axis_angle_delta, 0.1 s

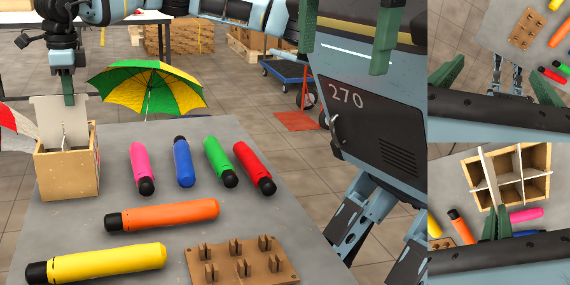R 608 -408 226, 0 0 -100, -30 -96 0, 2. L 393 180 430, 0 0 -100, 0 -100 0, 110. Base. Camera 784 550 548, -46 -78 -42, -87 50 1

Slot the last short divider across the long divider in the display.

right position: 0.1 -0.1 -3.3; gripper: 0.0
left position: 0.0 0.0 0.0
base: 0.0 0.0 0.0
